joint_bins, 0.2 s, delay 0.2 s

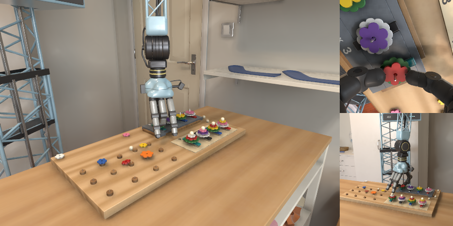R joints -7 73 -7 106 73 5 -12, 612 -1 57, 1 -3 -100, 56 -83 3, 28, tips 0 -28 158, 30 100 174, 0 24 160, -30 105 172. Torso joints 881. Camera 895 -757 373, -28 90 -32, 95 30 -1

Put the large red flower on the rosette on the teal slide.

128 128 128 128 128 128 128 50 128 125 129 128 128 128 128 131 129 128 125 129 128
